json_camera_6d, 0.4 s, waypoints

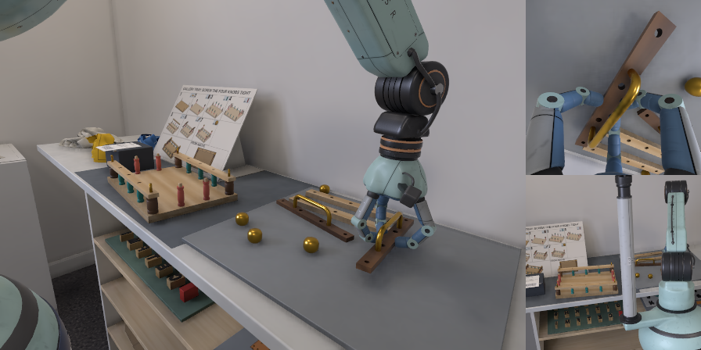R 208 113 511, -3 95 30, -76 -21 62, 23, tips 0 -24 132, 14 10 132, -15 10 132. Base. Camera 284, 3 -95 -30
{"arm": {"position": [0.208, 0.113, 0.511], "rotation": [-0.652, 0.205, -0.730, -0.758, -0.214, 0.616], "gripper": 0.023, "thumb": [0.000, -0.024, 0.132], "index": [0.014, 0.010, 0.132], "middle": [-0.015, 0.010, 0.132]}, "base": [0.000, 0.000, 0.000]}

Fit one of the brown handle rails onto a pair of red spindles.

{"arm": {"position": [0.208, 0.107, 0.509], "rotation": [-0.651, 0.204, -0.731, -0.758, -0.215, 0.616], "gripper": 0.009, "thumb": [0.000, -0.018, 0.130], "index": [0.012, 0.007, 0.129], "middle": [-0.012, 0.007, 0.129]}, "base": [0.000, 0.000, 0.000]}
